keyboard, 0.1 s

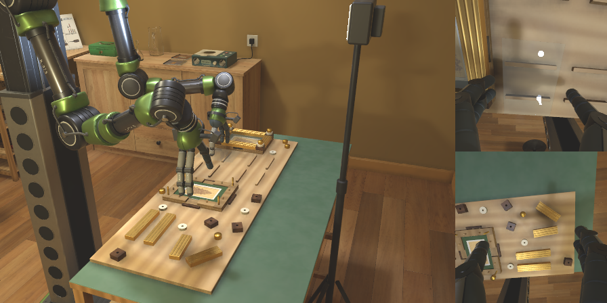R -84 536 983, 13 99 -5, -36 0 -93, 126, tips 0 -75 146, 12 74 147, -12 74 147. L -44 694 1518, 0 100 -1, -36 -1 -93, 109, tips 0 64 145, 12 -62 147, -12 -62 147. Camera 1572, -1 43 90, 100 1 0

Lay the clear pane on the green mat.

L> f4
